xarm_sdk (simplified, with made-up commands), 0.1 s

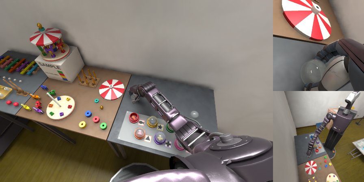R 528 -162 13, 0 0 -100, 96 26 0, 43, tips 13 9 104, 20 65 106, 5 64 105, -9 34 55, -18 33 50. Base. Head -20 54. Camera 119 -27 678, 55 -20 -81, -34 -94 0
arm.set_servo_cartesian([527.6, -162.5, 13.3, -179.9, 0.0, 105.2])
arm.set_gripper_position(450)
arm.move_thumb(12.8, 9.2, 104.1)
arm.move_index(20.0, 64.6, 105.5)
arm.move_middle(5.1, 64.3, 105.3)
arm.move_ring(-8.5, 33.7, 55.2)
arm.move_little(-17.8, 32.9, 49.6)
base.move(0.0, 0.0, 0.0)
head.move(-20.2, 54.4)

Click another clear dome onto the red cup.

arm.set_servo_cartesian([527.7, -162.5, 13.3, -179.9, 0.0, 105.2])
arm.set_gripper_position(252)
arm.move_thumb(15.8, 46.2, 94.1)
arm.move_index(18.0, 47.6, 101.5)
arm.move_middle(5.1, 47.3, 99.3)
arm.move_ring(-8.6, 33.7, 52.3)
arm.move_little(-17.8, 32.9, 47.6)
base.move(-0.1, 0.0, 0.0)
head.move(-20.0, 54.3)
